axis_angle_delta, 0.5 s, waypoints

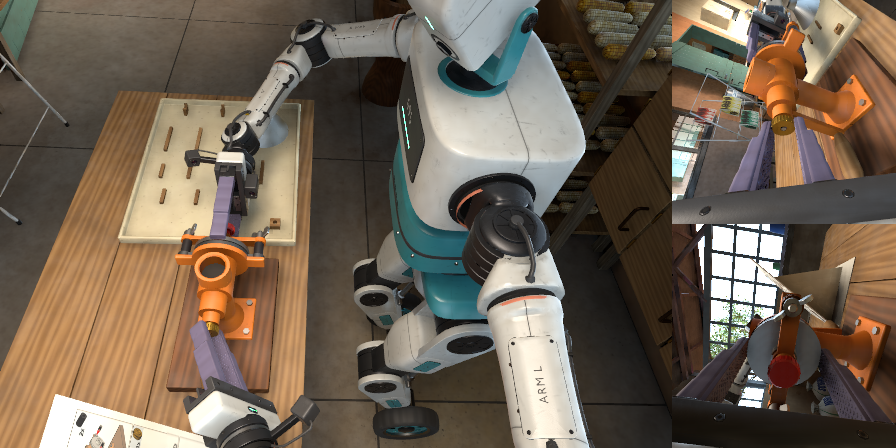R 444 134 159, 2 100 0, 0 0 -100, 88. L 447 290 159, 41 -87 -27, -55 0 -84, 27. Base. Camera 305 578 835, -6 -59 -80, -100 2 6

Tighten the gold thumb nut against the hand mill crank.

right position: 0.0 0.0 0.0; rotation: 0.08 0.03 1.00 0.3; gripper: 7.8
left position: 0.0 0.1 0.0; rotation: -0.01 -1.00 0.00 32.0; gripper: 0.0
base: 0.0 0.0 0.0
